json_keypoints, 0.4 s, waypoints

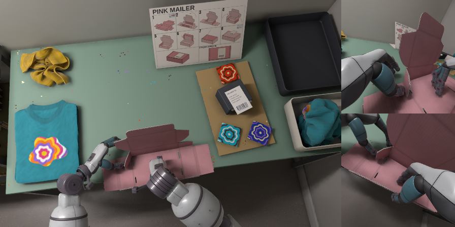R 668 11 825, -36 0 -93, 93 -1 -36, 56, tips 28 39 154, 29 106 159, 6 124 154. L 799 151 809, 0 -78 -63, -97 15 -19, 56, tips 21 -20 153, 29 -96 155, 6 -97 154. Base. Camera 557 -27 2106, 30 -4 -95, -13 -99 0
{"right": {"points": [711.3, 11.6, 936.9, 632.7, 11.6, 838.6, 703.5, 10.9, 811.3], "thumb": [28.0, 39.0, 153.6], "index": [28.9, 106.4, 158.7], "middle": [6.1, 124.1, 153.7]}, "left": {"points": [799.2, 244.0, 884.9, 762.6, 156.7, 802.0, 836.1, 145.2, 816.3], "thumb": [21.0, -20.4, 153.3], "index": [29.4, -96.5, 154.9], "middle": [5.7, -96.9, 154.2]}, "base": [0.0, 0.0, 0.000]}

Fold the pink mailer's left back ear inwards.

{"right": {"points": [713.2, 10.8, 926.4, 636.4, 11.2, 829.3, 692.0, 10.8, 804.5], "thumb": [28.3, 42.0, 153.0], "index": [28.9, 106.6, 158.7], "middle": [5.5, 121.1, 155.7]}, "left": {"points": [793.2, 214.5, 880.1, 751.1, 122.3, 804.6, 829.4, 113.6, 813.2], "thumb": [21.3, -16.9, 153.5], "index": [29.5, -96.5, 155.0], "middle": [5.7, -97.1, 154.3]}}
